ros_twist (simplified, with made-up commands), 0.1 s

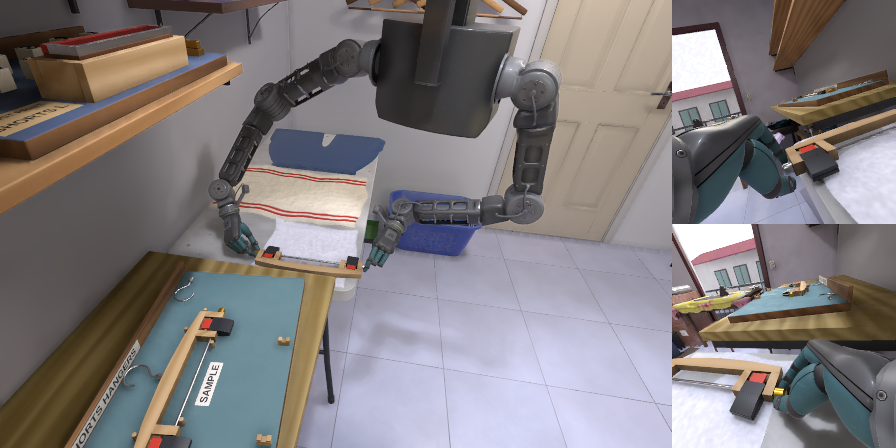R 402 -374 756, -22 63 -74, 95 32 -1, 2, tips 15 35 124, 16 60 126, 7 44 63, -10 42 56. L 274 -42 752, 54 -23 -81, -83 -31 -46, 12, tips 15 -28 125, 15 -66 126, 6 -44 74, -10 -40 66. Base. Camera 1095 288 1500, -73 -39 -56, -50 87 4

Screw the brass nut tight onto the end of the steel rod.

right_twist: {linear: {x: 0.000, y: 0.000, z: 0.000}, angular: {x: 0.00, y: 0.00, z: 0.00}}
right_gripper: {position: 0.000}
right_thumb: {thumb_x: 0.000, thumb_y: 0.000, thumb_z: 0.000}
right_index: {index_x: 0.000, index_y: 0.000, index_z: 0.000}
right_middle: {middle_x: 0.000, middle_y: 0.000, middle_z: 0.000}
right_ring: {ring_x: 0.000, ring_y: 0.000, ring_z: 0.000}
left_twist: {linear: {x: 0.007, y: 0.001, z: 0.004}, angular: {x: -0.52, y: 1.43, z: 0.00}}
left_gripper: {position: 0.012}
left_thumb: {thumb_x: 0.000, thumb_y: 0.000, thumb_z: 0.000}
left_index: {index_x: 0.000, index_y: 0.000, index_z: 0.000}
left_middle: {middle_x: 0.000, middle_y: 0.000, middle_z: 0.000}
left_ring: {ring_x: 0.000, ring_y: 0.000, ring_z: 0.000}
cmd_vel: {linear: {x: 0.000, y: 0.000}, angular: {z: 0.00}}
